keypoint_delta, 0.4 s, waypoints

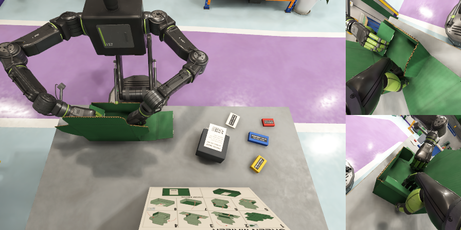R -357 815 386, 8 100 -2, 100 -8 0, 52, tips 15 16 124, 21 83 125, 4 83 125, -12 80 121, -28 79 109. L -145 833 359, 10 94 -33, 98 -14 -11, 0, tips 17 -38 125, 21 -51 126, 5 -50 124, -13 -47 122, -27 -48 108. Base. Camera 1657, 1 89 46, 100 -2 0

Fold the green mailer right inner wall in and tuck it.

R499516499498495505467505505t501506499i500496500m500498500r500500501l500500500 L500502500500499500500500500t499475489i498517493m500506496r501502499 B500500500
